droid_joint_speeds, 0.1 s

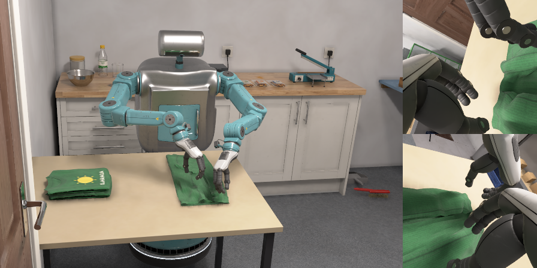R joints 92 21 -80 84 62 -62 30, 623 -22 78, 0 0 -100, 83 56 0, 52, tips 15 13 124, 21 80 126, 4 81 125. L joints 88 15 -72 57 59 -51 -3, 733 74 62, 23 11 -97, -73 67 -9, 31, tips 15 -24 124, 21 -70 126, 4 -70 125. Torso joints 205. Base. Camera 2232 -377 856, -91 22 -35, 21 98 5

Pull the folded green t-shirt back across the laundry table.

[0.04, -0.04, -0.03, -0.27, 0.10, 0.09, -0.14, 0.54, -0.009, -0.074, 0.010, 0.005, 0.038, 0.010, 0.000, 0.022, 0.010, 0.02, -0.13, 0.03, -0.22, 0.05, -0.08, 0.09, 0.48, 0.000, 0.000, 0.000, 0.000, 0.000, 0.000, 0.000, 0.000, 0.000, 0.000, 0.000, 0.000, 0.00]
